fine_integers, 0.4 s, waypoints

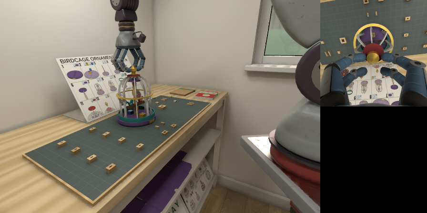R 723 -404 1009, 0 0 -100, 67 74 0, 30, tips 19 -23 131, 18 23 130, -18 23 130, -18 -23 131. Base. Camera 641 311 1105, -4 -94 -33, -100 5 -2
72343,-40381,100948,-11247,-29301,60,3035,1882,-2290,13059,1842,2345,13023,-1842,2252,13032,-1842,-2276,13072,0,0,0

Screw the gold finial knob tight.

72640,-38782,100937,3934,-31159,78,2610,1882,-1890,13059,1842,2045,13023,-1842,1952,13032,-1842,-1876,13072,-1,-7,0
